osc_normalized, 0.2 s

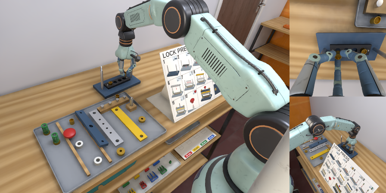R 664 -43 67, -1 2 -100, 44 90 1, 14, tips 0 -14 146, 14 7 147, -13 8 147. Base. Camera -29 428 612, 57 -52 -64, -61 -79 9

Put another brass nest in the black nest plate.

[0.005, -0.007, -0.055, 0.005, 0.010, 0.001, 1.00, 0.000, 0.000, 0.000, 0.000, 0.000, 0.000, 0.000, 0.000, 0.000, 0.000, 0.000, 0.000]
